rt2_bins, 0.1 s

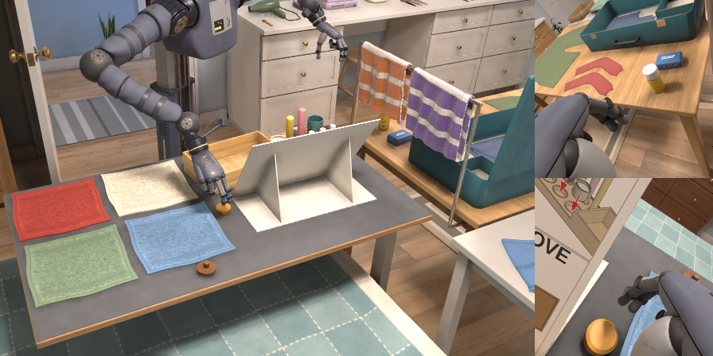R 444 -499 70, 8 15 -98, 86 -51 -1, 68, tips 15 6 124, 24 88 126, 6 88 126, -10 41 66, -22 39 59. L 399 351 223, 8 -16 -98, -98 -18 -5, 78, tips 15 0 124, 24 -93 126, 6 -93 125, -10 -40 66, -21 -39 59. Base. Camera 1239 -1654 1004, -41 74 -53, 87 50 3

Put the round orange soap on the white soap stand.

0 128 128 127 128 128 128 74 128 128 128 128 128 128 128 128 128 128 128 128 128 128 128 128 128 128 128 128 128 48 128 128 128 128 128 128 128 128 128 128 128 128 128 128 128 128 128 128
